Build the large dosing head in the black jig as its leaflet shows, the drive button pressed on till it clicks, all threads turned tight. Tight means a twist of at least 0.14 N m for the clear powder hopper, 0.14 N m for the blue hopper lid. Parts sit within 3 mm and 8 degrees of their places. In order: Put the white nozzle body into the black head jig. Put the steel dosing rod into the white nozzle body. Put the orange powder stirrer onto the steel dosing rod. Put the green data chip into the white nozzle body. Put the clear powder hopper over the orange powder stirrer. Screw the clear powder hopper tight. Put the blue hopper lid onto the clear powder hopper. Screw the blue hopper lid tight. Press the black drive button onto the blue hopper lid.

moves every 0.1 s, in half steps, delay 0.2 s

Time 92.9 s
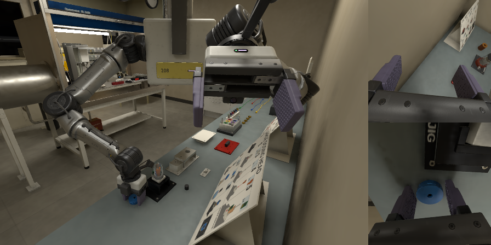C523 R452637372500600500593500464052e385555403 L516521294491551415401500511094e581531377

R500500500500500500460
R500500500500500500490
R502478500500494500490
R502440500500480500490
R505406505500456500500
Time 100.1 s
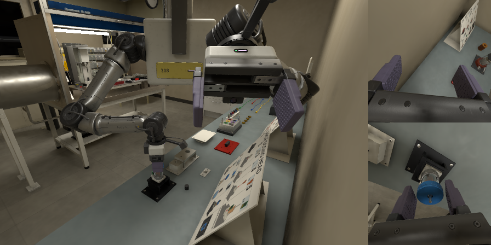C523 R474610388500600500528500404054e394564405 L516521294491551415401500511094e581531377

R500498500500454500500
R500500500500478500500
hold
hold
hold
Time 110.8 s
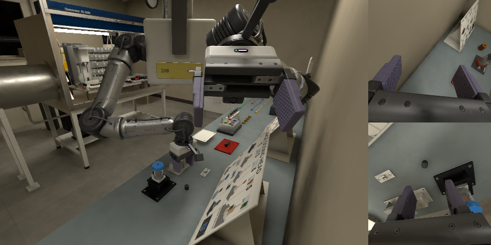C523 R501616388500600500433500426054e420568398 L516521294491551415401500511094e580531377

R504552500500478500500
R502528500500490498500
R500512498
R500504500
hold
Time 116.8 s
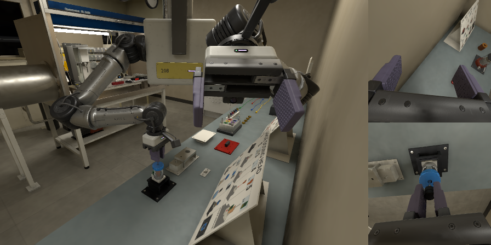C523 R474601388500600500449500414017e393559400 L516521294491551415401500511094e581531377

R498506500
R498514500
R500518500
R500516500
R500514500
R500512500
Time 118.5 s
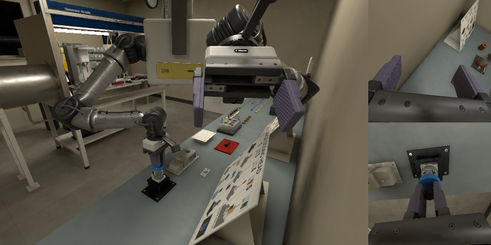C523 R474605388500600500449500414024e393560402 L516521294491551415401500511094e581531377

R500458500
R495424495e493466477
R464418480
R434430464
R432458463
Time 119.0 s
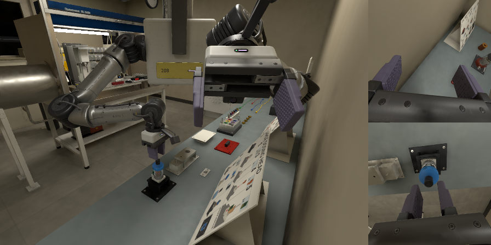C523 R471593386500600500449500414030e390554399 L516521294491551415401500511094e581531377

R449484472
R476502485
R491508495
R498508500
hold
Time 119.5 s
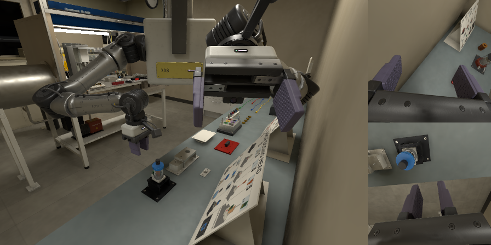C523 R460588380500600500449500414030e381548401 L516521294491551415401500511094e581531377

hold
hold
hold
hold
hold
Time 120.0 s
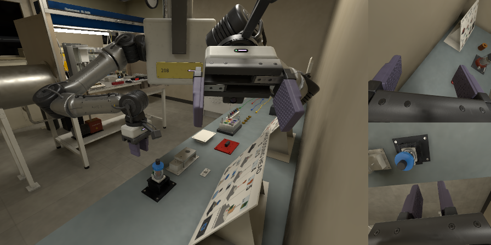C523 R460588380500600500449500414030e381548402 L516521294491551415401500511094e581531377

hold
hold
hold
hold
hold
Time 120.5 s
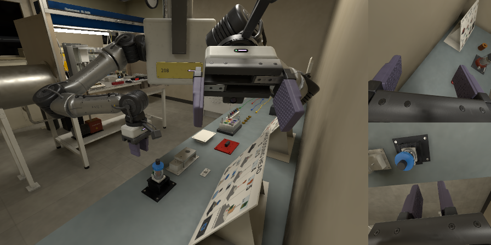C523 R460588380500600500449500414030e381548402 L516521294491551415401500511094e581531377

done
